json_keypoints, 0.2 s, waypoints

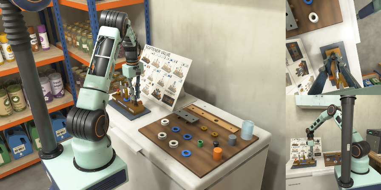R 447 356 116, -1 0 -100, -100 0 1, 18. Base. Camera -235 -722 784, 50 73 -46, 81 -59 -7
{"arm": {"points": [447.5, 356.5, 236.1, 465.3, 356.2, 115.9, 427.8, 356.3, 116.2]}, "base": [0.0, 0.0, 0.000]}

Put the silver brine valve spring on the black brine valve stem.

{"arm": {"points": [447.6, 355.9, 227.4, 457.1, 355.6, 107.3, 437.1, 355.7, 107.4]}, "base": [0.0, 0.2, 0.000]}
